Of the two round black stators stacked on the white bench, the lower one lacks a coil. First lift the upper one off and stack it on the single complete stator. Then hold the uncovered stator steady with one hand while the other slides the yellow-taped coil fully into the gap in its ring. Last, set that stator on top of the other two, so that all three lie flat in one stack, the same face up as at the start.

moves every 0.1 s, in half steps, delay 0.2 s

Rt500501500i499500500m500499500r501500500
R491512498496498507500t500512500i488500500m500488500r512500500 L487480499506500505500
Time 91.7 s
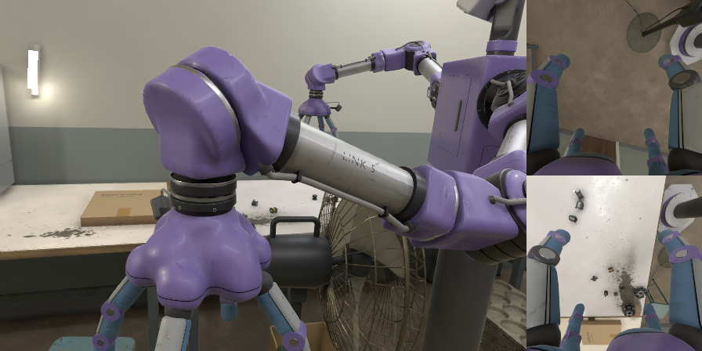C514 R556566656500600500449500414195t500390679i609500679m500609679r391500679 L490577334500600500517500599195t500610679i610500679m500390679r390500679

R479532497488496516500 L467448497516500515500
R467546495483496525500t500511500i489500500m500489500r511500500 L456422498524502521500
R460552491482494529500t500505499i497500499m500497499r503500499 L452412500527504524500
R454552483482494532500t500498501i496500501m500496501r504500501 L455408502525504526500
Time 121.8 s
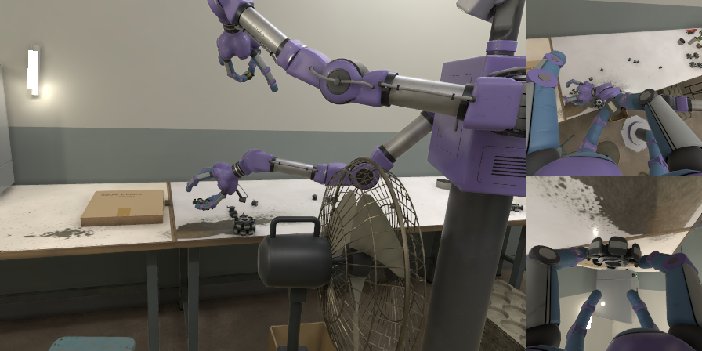C514 R445617609419557514450444434104t500427679i560510679m500551677r449500678 L488501570521571568562437547012t500516677i616500677m500484677r384500677

R602502522503498497500i493494499m500500501r500500501
R600502520501500496500t500508499i489496498m500496499r504500499
R600502520501500496500i486497498m500494499r506500499
R600502520501500496500i488497498
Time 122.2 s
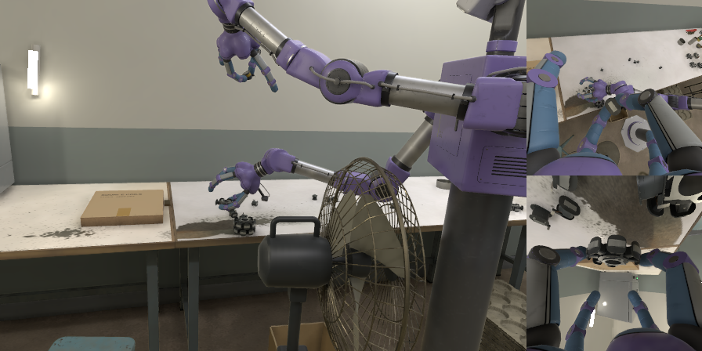C514 R466617613420558514449446433108t500426679i563507679m500554679r446500679 L488501570521571568562437547012t500516677i616500677m500484677r384500677

R602504522504500496500t500507500i491494499m501500500r500499500
R602502522t500506500i494492499m500503500r497500500
R602502522501498496500i496492500m500505501r495500501
R600504523501498496500t500506500i497492500
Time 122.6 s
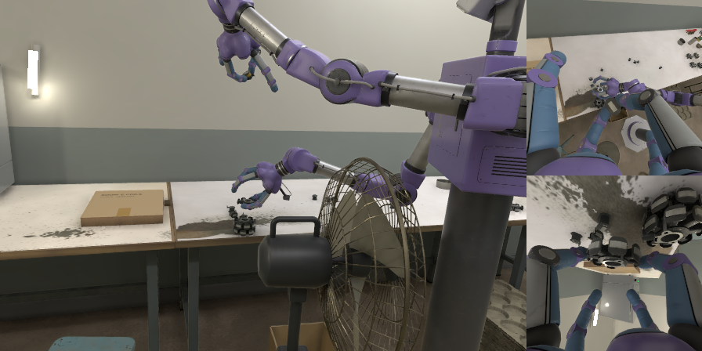C514 R488617617422560516447449432103t500427679i560510678m500549678r450500678 L488501570521571568562437547012t500516677i616500677m500484677r384500677

R595514521503500494500t500505500i496492500m500503501r496500501
R582538517503500494500r498500500
R562558512t500506500i492495499m500499500r501500500
R533570508501498496500t500507500i488497498m500496499r505500499
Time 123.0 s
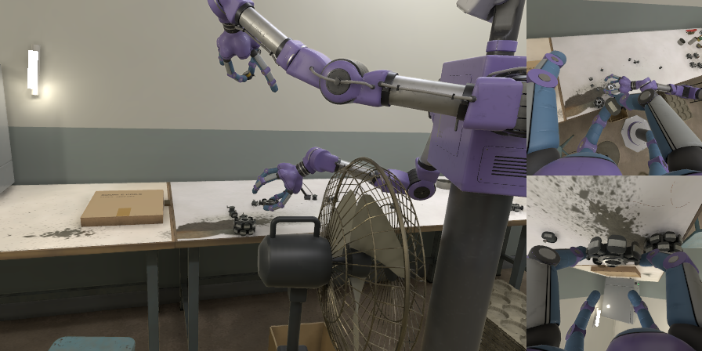C514 R509619621424562517445452431108t500426679i563507679m500554679r445500679 L488501570521571568562437547012t500516677i616500677m500484677r384500677

R510566504t500509499i484498497m500493498r508500498
R501550501i486498497r506500498
R500532500t500508500i491495499m500499500r501500500
R500514500t500507500i495492500m500503501r497500501
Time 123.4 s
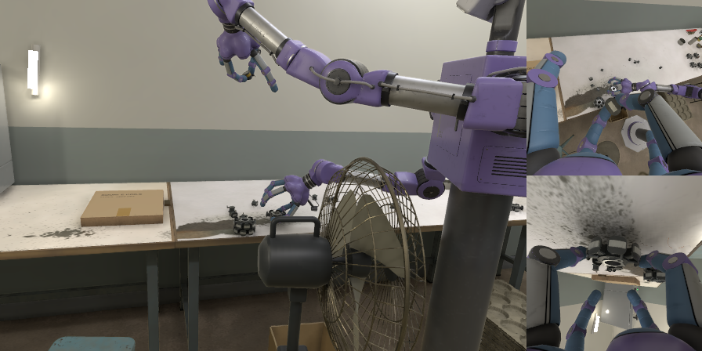C514 R514633623425564517445454430103t500427679i559510678m500549677r450500677 L487501570521571568562437547012t500516677i616500677m500484677r384500677

R500504500501502499500t500506500i497491500m500505501r495500501
Rt500505500i497491500m500505501r495500501
Ri497491500r496500501
R501500501497500500500t500503500i497496500m500501500r499500500
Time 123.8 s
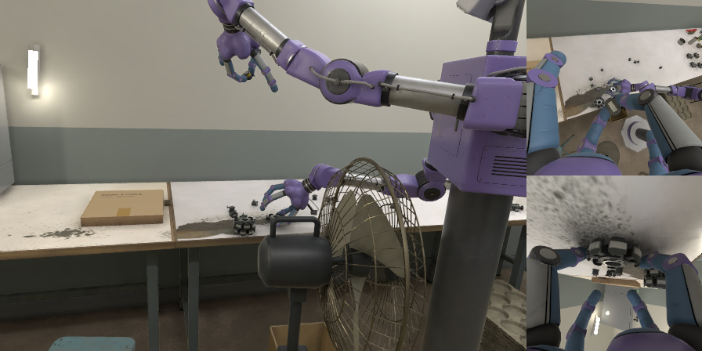C514 R515636623425564518444454431105t500427679i560510679m500551678r448500678 L488501570521571568562437547012t500516677i616500677m500484677r384500677

R502496504492500500500t500501500i499500500m500498500r502500500
R500492506487500502500t500499500i501501500m500499500r501500500
R500486506486500504500t500496500i503501500m500502500r498500500
R502484504489496498500t500492500i511498500m500511500r489500500
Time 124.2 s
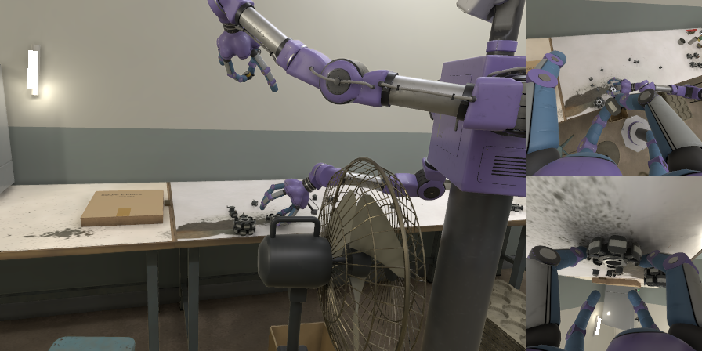C514 R515635623425564515444451433107t500426679i562510679m500553678r447500678 L488501570521571568562437547012t500516677i616500677m500484677r384500677

R502484504498488485500t500480500i523494500m500531501r470500501
R503484503504482474500t500486500i520492500m500529501r471500501
R503488500506480470500t500495499i513493500m500522500r479500500
R503494500504480469500t500505499
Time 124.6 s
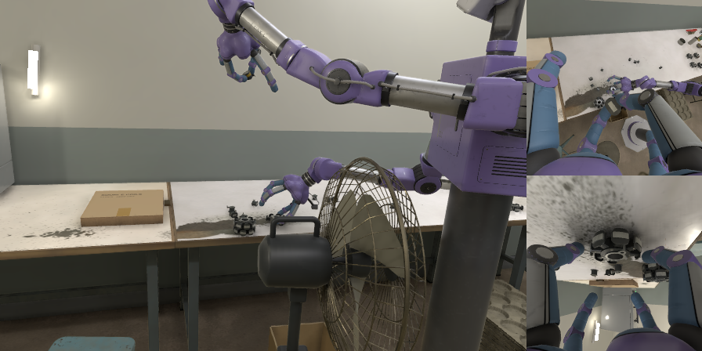C514 R515632624428569508445451432138t500412680i576507679m500570680r430500679 L488501570521571568562437547012t500516677i616500677m500484677r384500677

R501498501504480469500t500506499
R501498501506480470500t500504500i501499500
R503500500506480470500r499500500
R503502500506480470500
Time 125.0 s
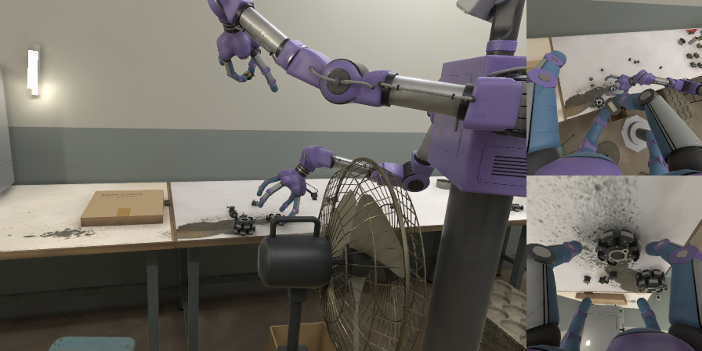C514 R516631624445583502447466423150t500414679i584501679m500584679r416500679 L488501570521571568562437547012t500516677i616500677m500484677r384500677

R503502500506480470500i500499500
R503504500506480470500
R501504499504480469500
R501506499505480467500
